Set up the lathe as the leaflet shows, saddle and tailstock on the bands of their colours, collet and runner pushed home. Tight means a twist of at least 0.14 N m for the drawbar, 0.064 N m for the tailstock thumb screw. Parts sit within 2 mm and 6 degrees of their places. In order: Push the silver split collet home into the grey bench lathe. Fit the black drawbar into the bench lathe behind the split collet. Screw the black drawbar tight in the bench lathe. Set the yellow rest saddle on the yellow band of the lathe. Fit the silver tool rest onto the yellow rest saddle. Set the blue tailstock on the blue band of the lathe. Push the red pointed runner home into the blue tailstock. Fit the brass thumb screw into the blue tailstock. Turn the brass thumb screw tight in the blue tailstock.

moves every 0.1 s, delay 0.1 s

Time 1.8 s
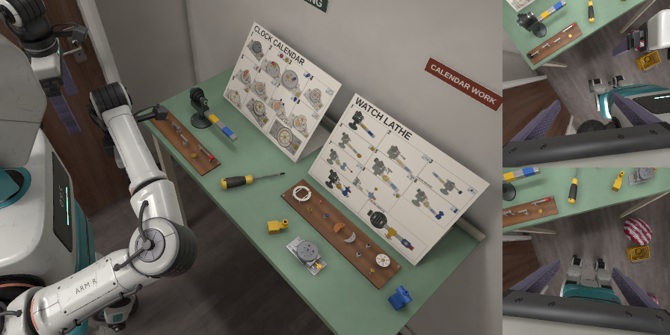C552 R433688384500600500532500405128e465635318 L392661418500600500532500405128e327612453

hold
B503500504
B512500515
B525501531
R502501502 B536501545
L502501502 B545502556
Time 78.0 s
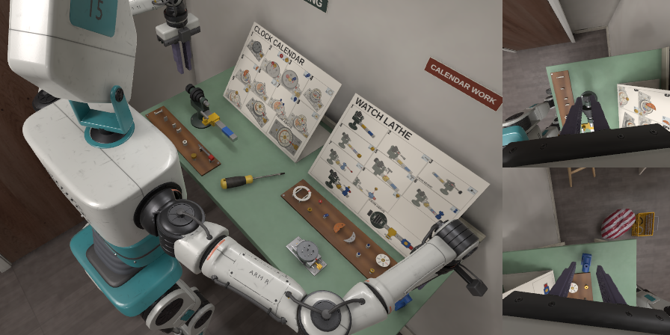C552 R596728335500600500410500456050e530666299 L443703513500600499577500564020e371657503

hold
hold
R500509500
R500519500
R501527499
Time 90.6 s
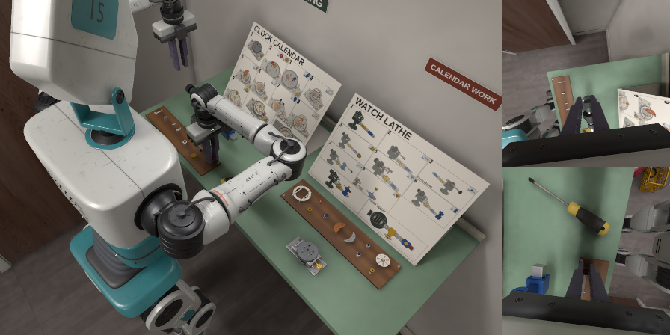C552 R468743449500600500423500436015e521676396 L439703517500600500577500564020e369658503

R505486500
R514481498
R524479496
R533477495
R539477495
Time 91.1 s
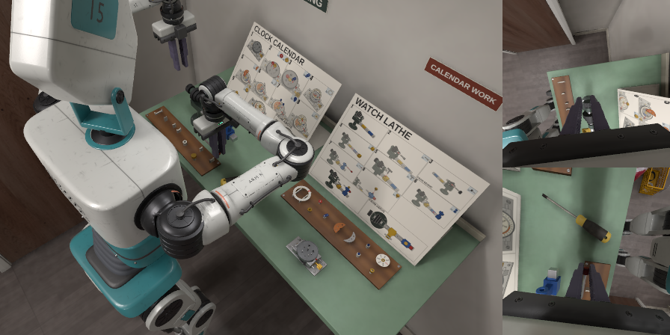C552 R475734448500600500424500436015e524672393 L439703517500600500577500564020e369658503

R540478496
R539480497
R534482500
R526486501
R514491504
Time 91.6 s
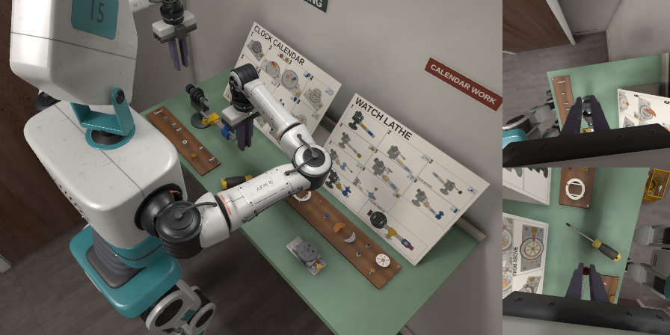C552 R496723447500600500424500436015e532666382 L440703517500600500577500564020e369658503

R504495507
hold
R499500502
hold
hold
hold
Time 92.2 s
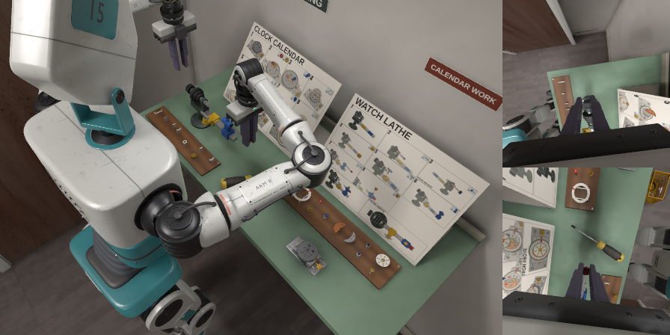C552 R498721449500600500424500436015e532665383 L440703517500600500577500564020e369658503

R497500503
R495500506
R494500508
R493500508
R490500511
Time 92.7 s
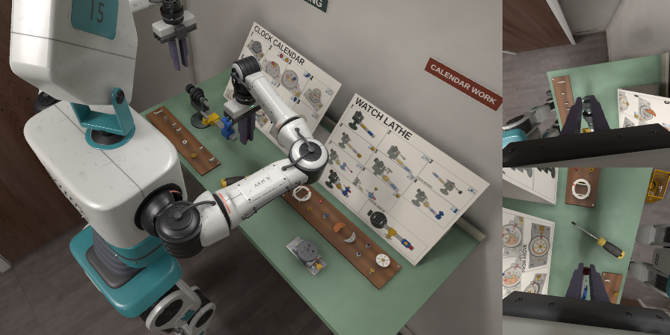C552 R495721452500600500424500436015e530665386 L439703517500600500577500564020e369658503

R488500515
R485500518 L500500500
R485500518
R487500515
R490500512
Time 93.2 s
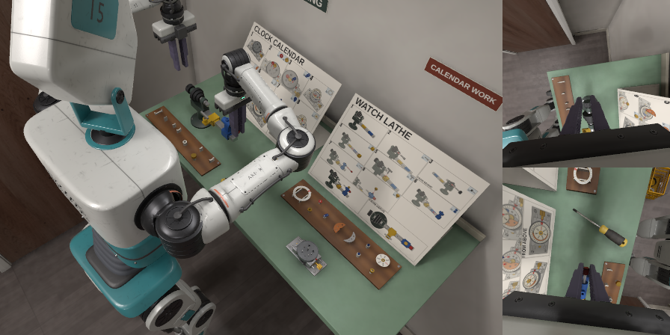C552 R488721460500600500423500436015e523664395 L439703517500600500577500564020e369658503

R494500508
R496500505
hold
hold
hold
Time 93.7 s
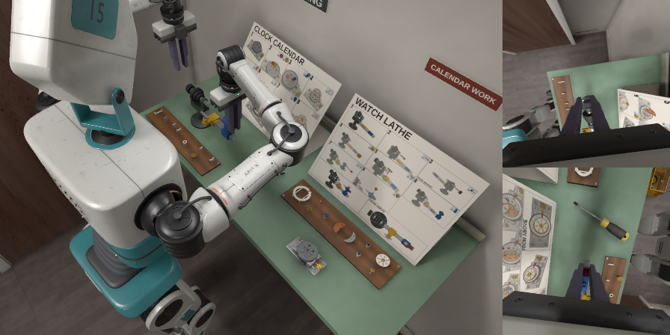C552 R486721463500600500424500436015e520664397 L440703517500600500577500564020e369658503

hold
hold
R500500500500500500514
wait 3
R500495499 L501501495500497500512
R501485499 L503504486500492500500
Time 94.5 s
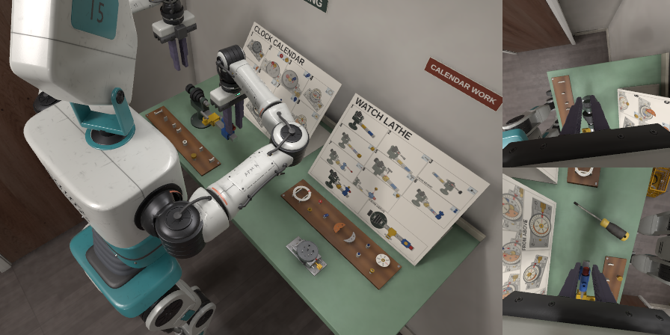C552 R486721463500600500423500436029e520664397 L440703517500600500577500564020e369658503

R507479492 L504508477500482500500
R517478480 L505511470500468500500e499499500
R526480469e524482469 L507512466500458500500
R531483463e527482460 L507512465500453500500
R533487460 L507514465500451500500
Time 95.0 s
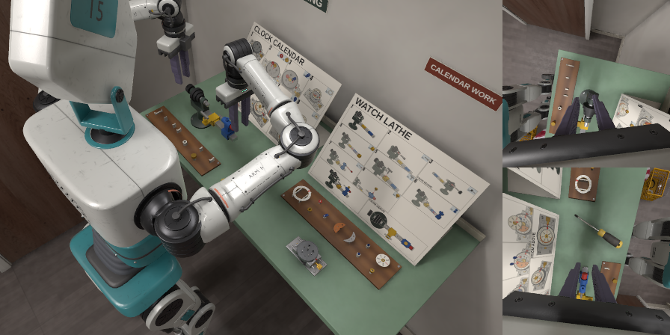C552 R492711455500600500423501436029e527658389 L442708504500600501541500591032e369658503

R534489460 L506515466499451500500
R534490460e519490454 L506515466499451499500
R533490460e515488454 L506515466500451499500
R528491466e511495461 L506515467500451500500
R521494475 L507516467499451500500
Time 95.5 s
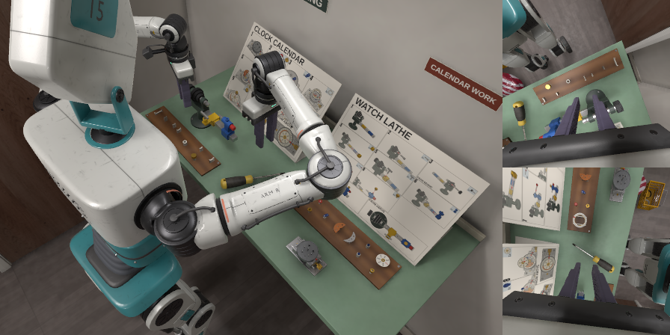C552 R512704431500600501423501436029e540652360 L446717483500600501444499583032e375659503

R513497486 L507516467499451500500
R505499495 L506517467499450500500
L506518468500450500500
L506519468500451500500e521501499
R500500500 L506520469500456499500e522504498
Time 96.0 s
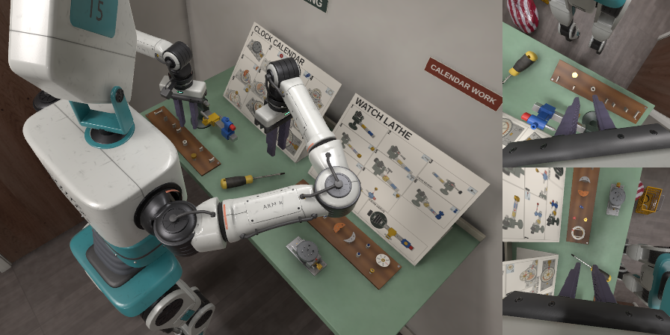C552 R517703426500600500424500436029e541653356 L450726465500600500400500504032e386661503

L506521470500463499500e523508497
L504521475499475500500
L503518485499488500500
L502511493
L500505497
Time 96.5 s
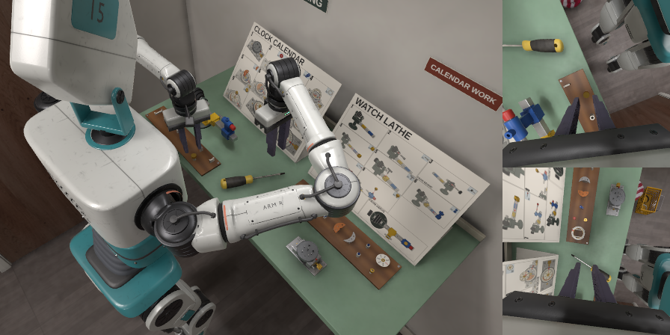C552 R517703426500600500423500436029e540653356 L452737453500600500410500457032e395665502

hold
hold
hold
hold
L500508500
L500516500
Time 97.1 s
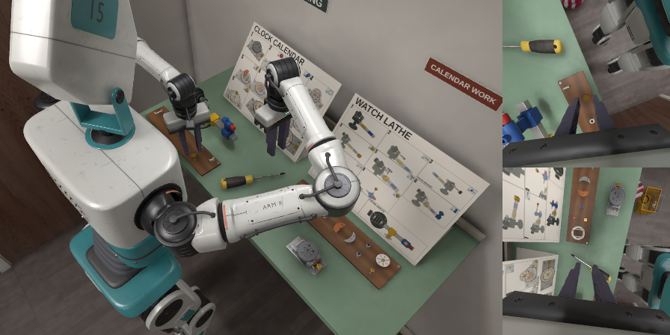C552 R517703426500600500424500436029e540653356 L452738452500600500409500458032e395665502

L500517500
L500513500
L500507500
hold
hold
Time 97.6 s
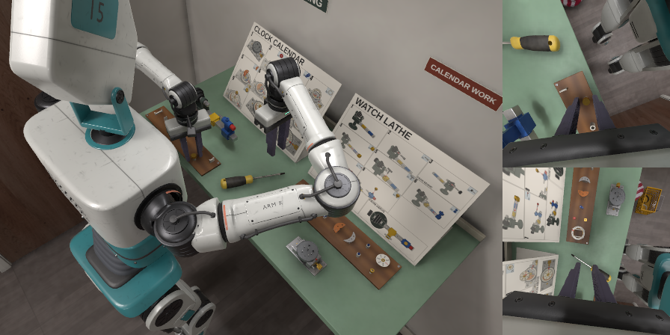C552 R517703426500600500424500436029e540653356 L452744452500600500409500458032e396669502

L500500500500500500468
hold
hold
hold
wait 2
L500498500
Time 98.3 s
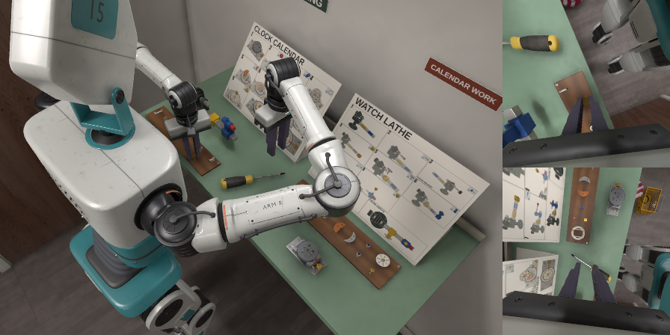C552 R517703426500600500424500436029e540653356 L452744452500600500409500458016e396669502

L500491500
L502483501
L509474506
L518467511
L526463515
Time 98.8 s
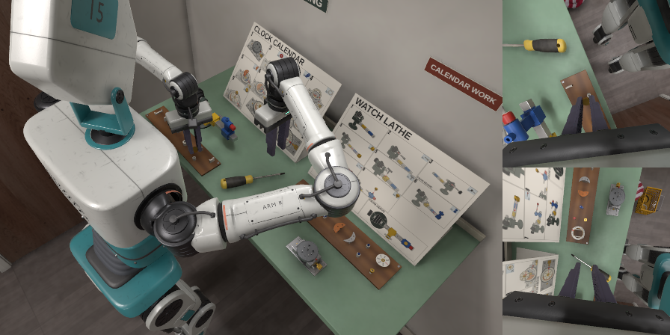C552 R517703426500600500423500436029e540653356 L455735454500600500409500458016e396666502

L531461519
L534462521
L536464521
L534471520e519482491
L529479518e518486491
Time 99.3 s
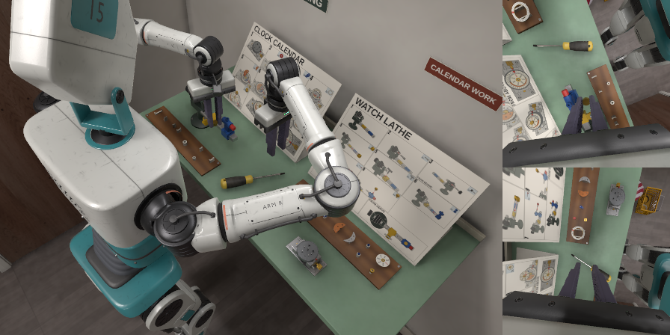C552 R517703426500600500424500436029e540653356 L473715465500600499409499458016e404656499

L520492513
L511502507
L504504503
hold
hold
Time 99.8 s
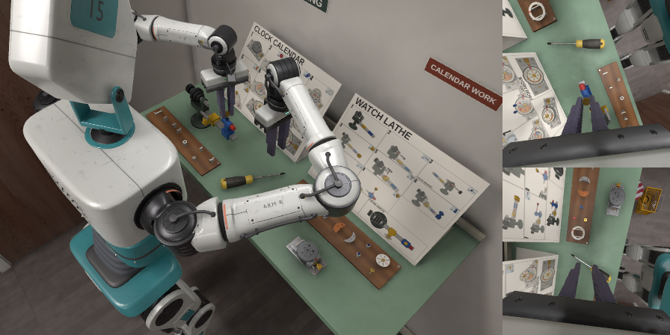C552 R517703426500600500424500436029e541653356 L480712470500600500409500458016e410653496

hold
L500501500
hold
L500500500
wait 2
L500501500
L500503500
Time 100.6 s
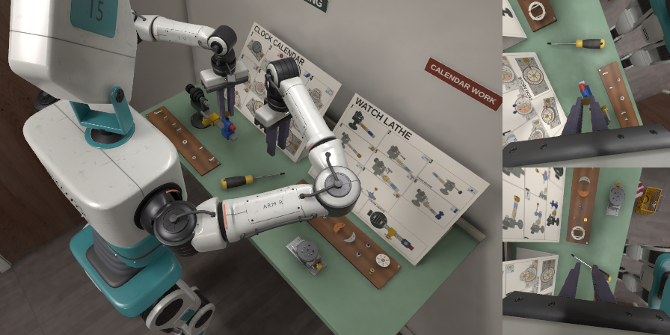C552 R517703426500600500423500436029e541653356 L480713470500600500409500458016e410654496

L500504500
L500505500
L500505500
L500504500
L500502500
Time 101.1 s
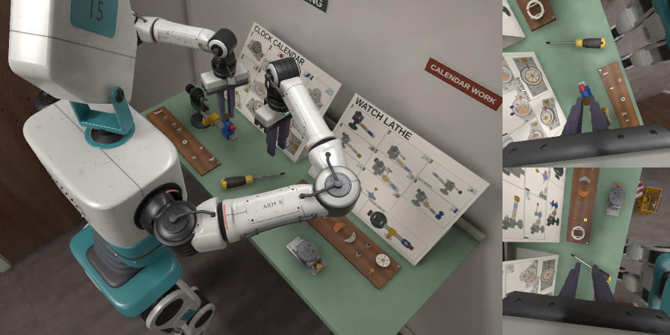C552 R517703426500600500424500436029e541653356 L480715470500600500409500458016e410655496

L500501500
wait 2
L500501500500525500500
L500501500500549500500
L500501500500558500500
L500501500500559500500
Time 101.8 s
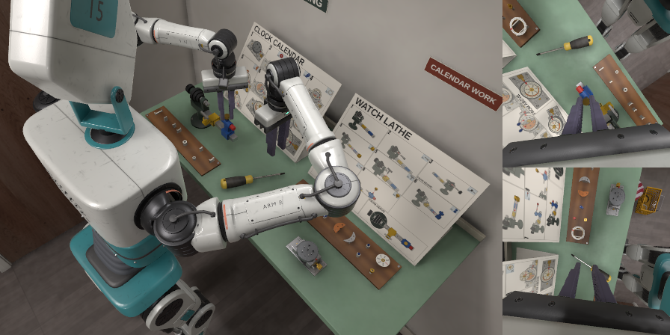C552 R517703426500600500424500436029e541653356 L480715470500600500400500492016e410656496

L500501500500559500500
L500501500500558500500
L500501500500558500500
L500501500500559500500
L500501500500559500500
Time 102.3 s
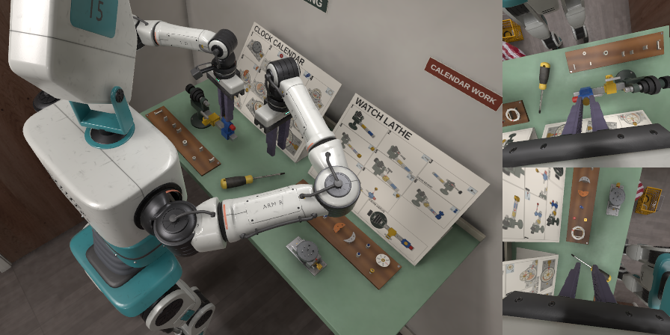C552 R517703426500600500424500436029e541653356 L480715470500600500449500586016e411658496

L500501500500559500500
L500501500500559500500
L500501500500558500500
L500501500500558500500
L500501500500559500500
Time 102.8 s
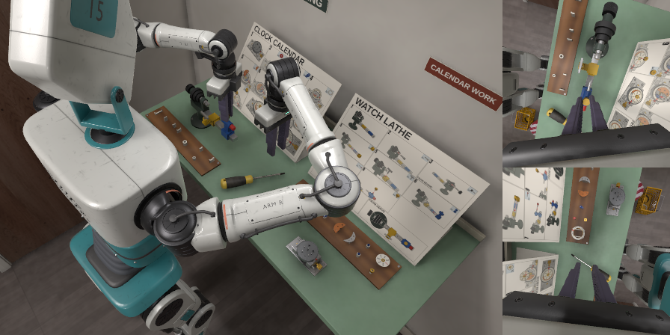C552 R517703426500600500424500436029e541653356 L480715470500600500563500577016e411660496

L500501500500559500500
L500501500500558500500
L500501500500558500500e500499500
L500501500500559500500
L500501500500559500500
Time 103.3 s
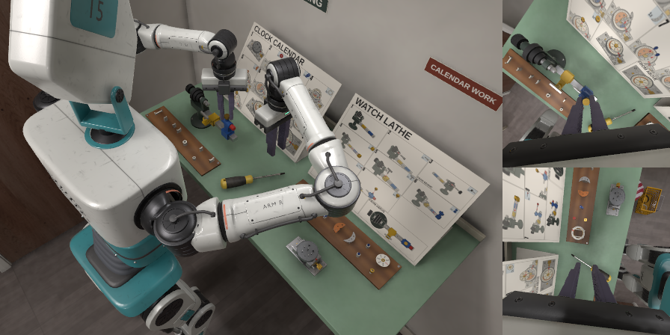C552 R517703426500600500424500436029e541653356 L480715470500600500599500489016e411661496

L500501500500559500500
L500501500500558500500
L500501500500554500510
L500501500500534500500
L500501500500512500500
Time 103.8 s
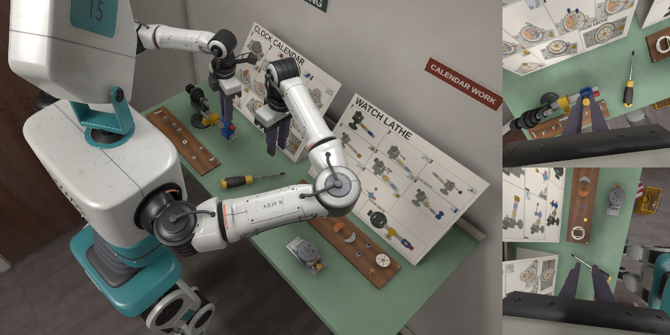C552 R517703426500600500424500436029e541653356 L480715470500600500530500405016e411662496

hold
L500500500500496500500
L500500500500475500500
L500500500500453500500
L500500500500444500500
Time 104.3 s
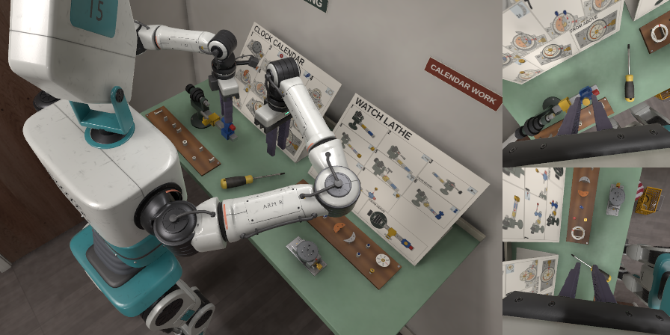C552 R517703426500600500423500436029e541653356 L480716470500600500550500413026e411662496

L500500500500442500500
L500499500500441500500
L500499500500441500500
L500500500500442500500e499495500
L500500500500442500500
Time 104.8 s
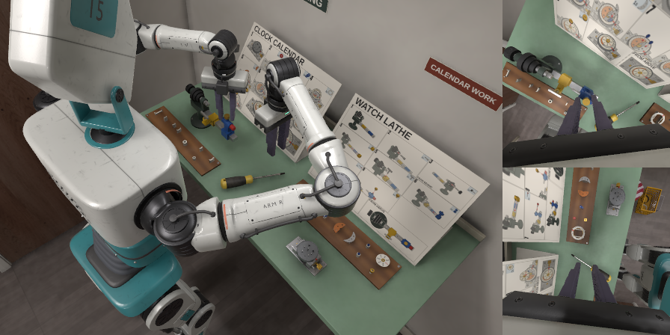C552 R517703426500600500424500436029e541653356 L480715469500600500600500505026e411660496

L500500500500441499500
L500500500500441499500
L500500500500442500500
L500500500500442500500
L500500500500442500500
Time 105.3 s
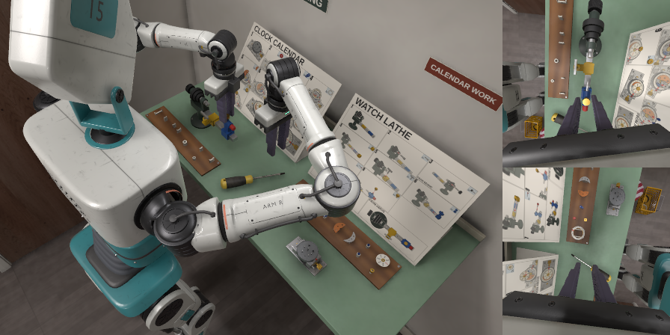C552 R517703426500600500423500436029e541653356 L480715470500600500550500587026e411659496

L500500500500442500500
L500500500500441500500
L500500500500441499500
L500500500500442499500
L500500500500442500500e498493500
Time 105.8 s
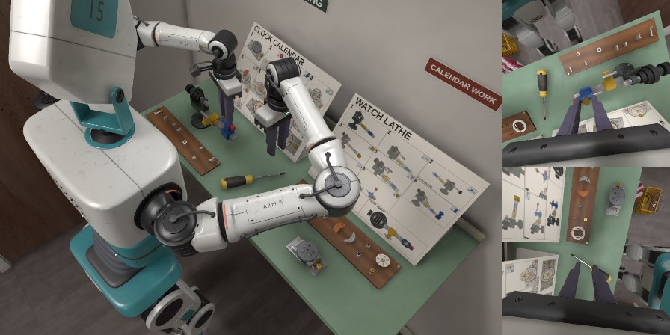C552 R517703426500600500424500436029e541653356 L480715470500600500444500583026e411658496

L500500500500441500500
L501500500500441500500
L500501500500442500500
L500500500500446500474
L500499500500466500500
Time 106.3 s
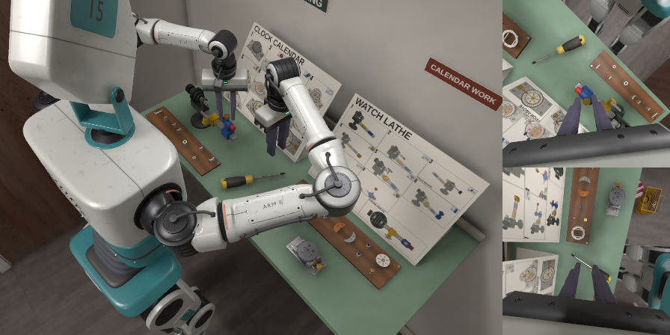C552 R517703426500600500424500436029e541653356 L480716470500600500403500477026e410655496

L500500500500487500500
hold
hold
hold
hold
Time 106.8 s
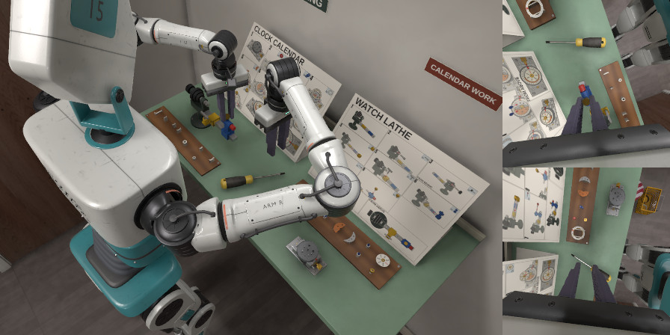C552 R517703426500600500424500436029e541653356 L480716470500600500410500457016e410655496

hold
L500500500500525500500
L500500500500549500500
L500500500500558500500
L500500499500559500500
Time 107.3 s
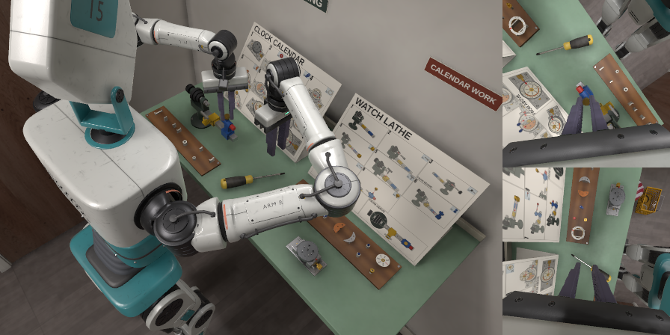C552 R517703426500600500424500436029e541653356 L480716470500600500400500504016e410657496

L500500500500558500500
L500500500500558501500
L500500500500559501500
L500500500500559500500
L500500500500558500500
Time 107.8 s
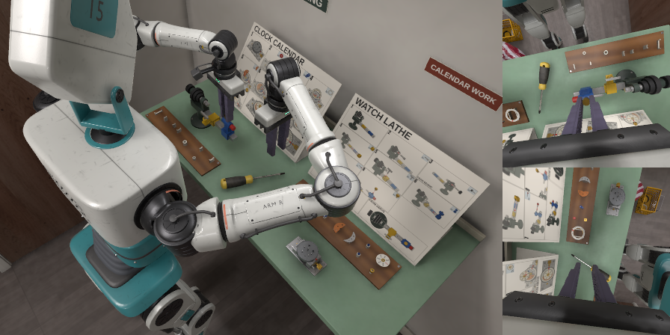C552 R517703426500600500423500436029e541653356 L480716469500600500459500591016e411659496

L500500500500558500500
L500500500500559500500
L500500500500559500500
L500500500500559500500
L501500500500558500500
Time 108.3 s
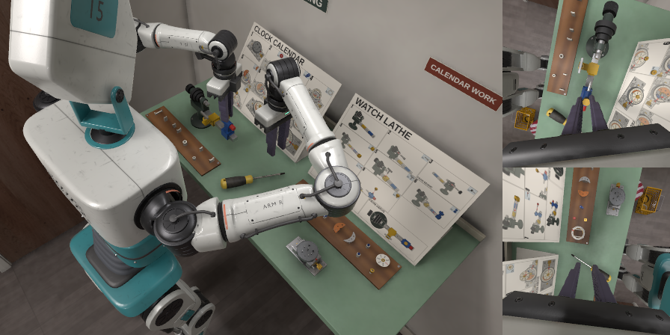C552 R517703426500600500424500436029e541653356 L480716469500600500555500584016e411660496

L501500500500558500500
L500500500500559500500e500499500
L500500500500559499500
L500500500500558499500
L501500500500558500500
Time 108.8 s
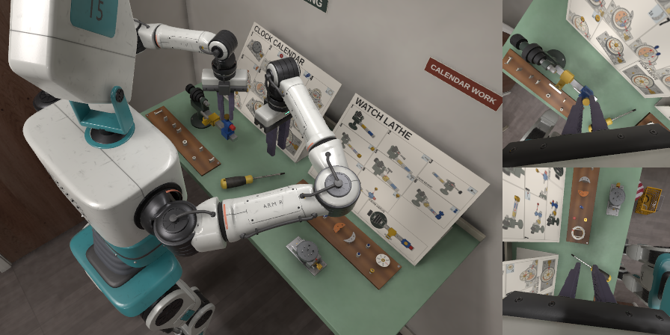C552 R517703426500600500424500436029e541653356 L480716470500600500599500488016e411661496

L501500500500559500500
L500500500500559500500
L500500500500554500510
L500500500500534500500
hold
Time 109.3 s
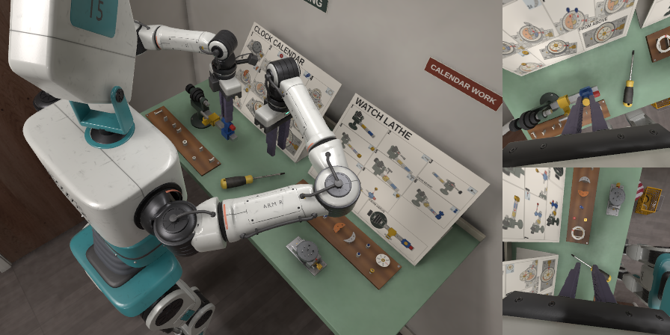C552 R517703426500600500424500436029e541653356 L480716469500600500536500407016e411662496

L500500500500502500500
hold
hold
L500500500500495500500
L500500500500475500500
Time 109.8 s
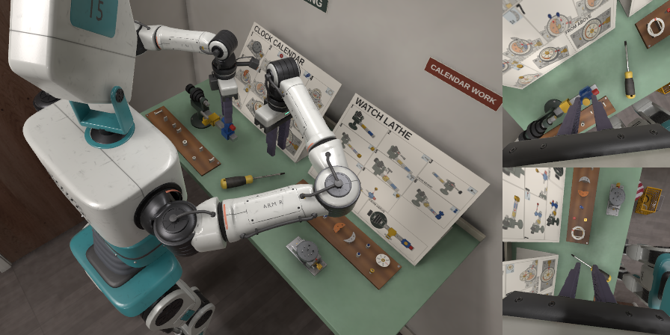C552 R517703426500600500424500436029e541653356 L480716469500600500527500404026e411662496

L500500500500454500500
L500500500500444500500
L500500500500441500500
L500500500500441500500
L500500500500442500500e499495500
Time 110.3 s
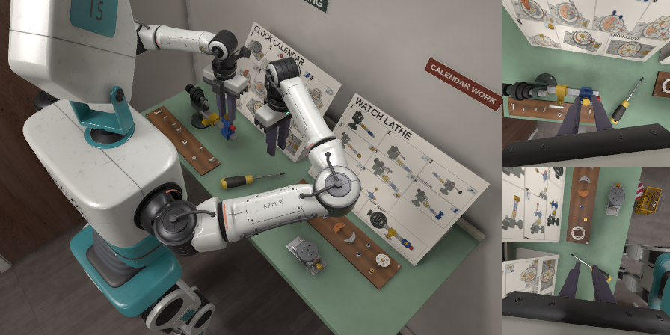C552 R517703426500600500423500436029e541653356 L480716469500600500593500462026e411662496

L500500500500442500500
L500499500500441500500
L500500500500441500500
L500500500500442500500
L500500500500442500500
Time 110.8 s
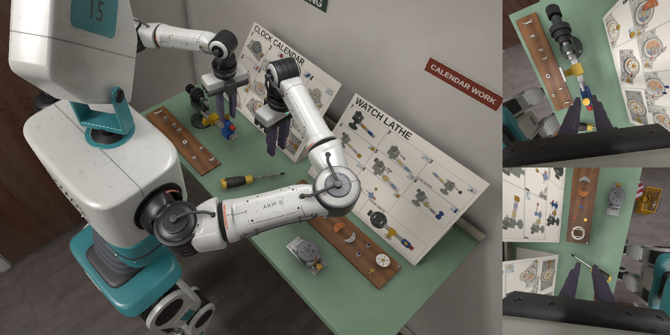C552 R517703426500600500423500436029e541653356 L480716469500600500582500557026e411660496

L500500500500442500500
L500500500500441500500
L500500500500441500500
L500500500500442500500
L500500500501442500500
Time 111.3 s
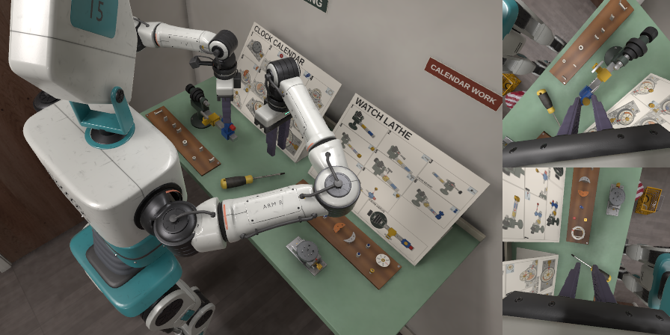C552 R517703426500600500424500436029e541653356 L480716469500600500475500597026e411659496

L500500500501442500500
L500500500500442499500e499495500
L500500500500441500500
L500500500500441500500
L500500500500442500500
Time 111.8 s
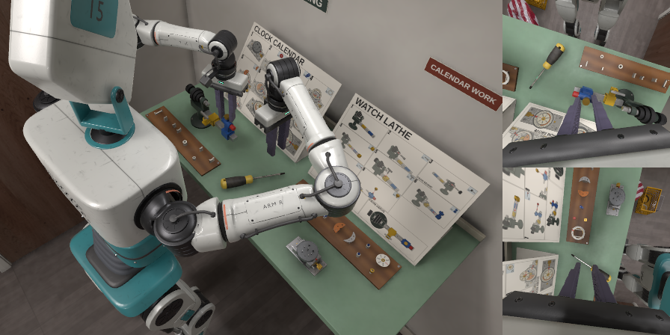C552 R517703426500600500424500436029e541653356 L480716469500600500402500520026e411657496

L500500500500446500474
L500500500500466500500
L500500500500487500500
hold
hold
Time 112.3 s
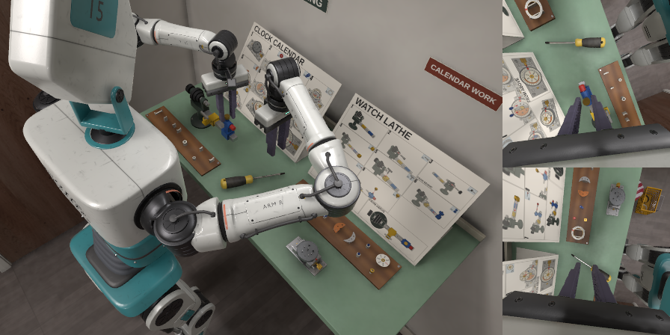C552 R517703426500600500424500436029e541653356 L480716469500600500409500458017e410656496

hold
hold
hold
L500500500500525500500
L500500500500549500500
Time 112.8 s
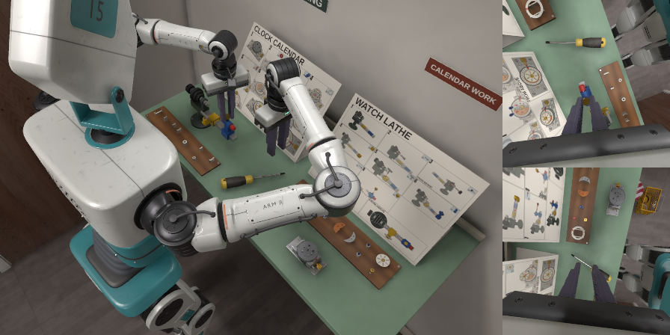C552 R517703426500600500424500436029e541653356 L480716470500600500407500462016e410656496

L500500500500558500500
L500500500500558500500
L500500500500558500500
L500500500500559500500
L500500500500559500500e500500500
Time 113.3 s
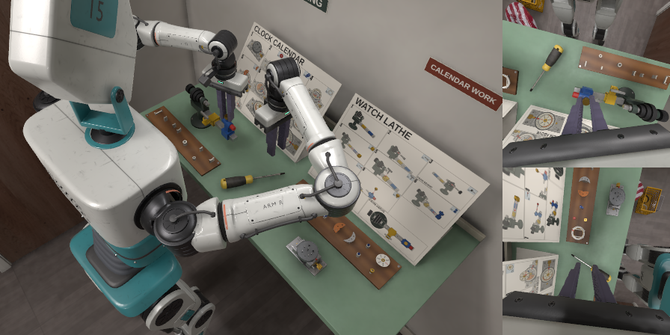C552 R517703426500600500424500436029e541653356 L480716469500600500417500556016e410658496

L500500500500558500500
L500500500500558500500
L500500500500559500500
L500500500501559500500
L500500500501559500500
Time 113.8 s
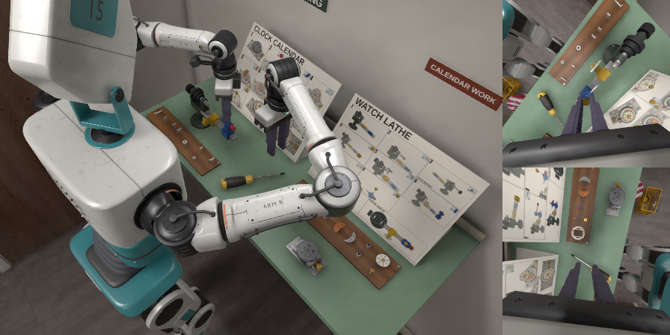C552 R517703426500600500424500436029e541653356 L480716469500600500524500597016e411660496

L500500500500559500500
L500500500500558500500
L500500500500558500500
L500500500500559500500
L501500500500559500500
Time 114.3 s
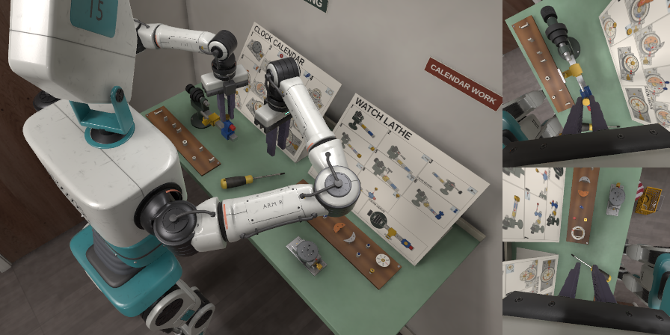C552 R517703426500600500424500436029e541653356 L480716469500600500598500522016e411661496

L501500500500558500500
L500500500500558500500
L500500500500559500500
L500500500500559500500
L500500500500554500510
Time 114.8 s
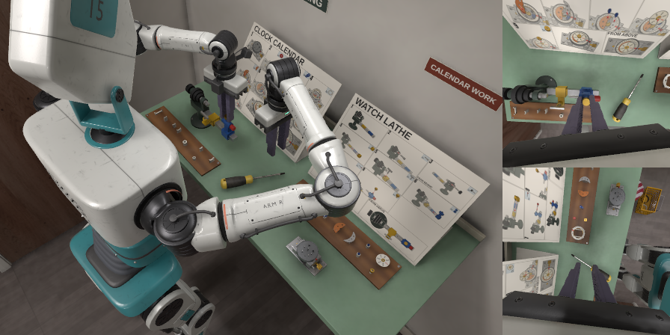C552 R517703426500600500423500436029e541653356 L480716469500600500571500429016e411662496

L500500500500534500500
hold
hold
hold
hold
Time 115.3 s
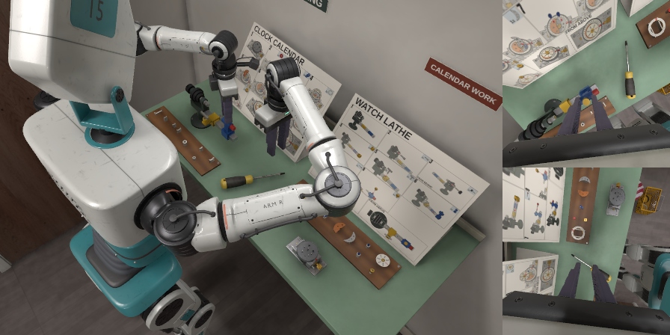C552 R517703426500600500424500436029e541653356 L480716469500600500526500403026e412663496

L500500500500496500500
L500500500500476499500
L500500500500454499500e497495501
L500500500500444500500
L500500500500441500500
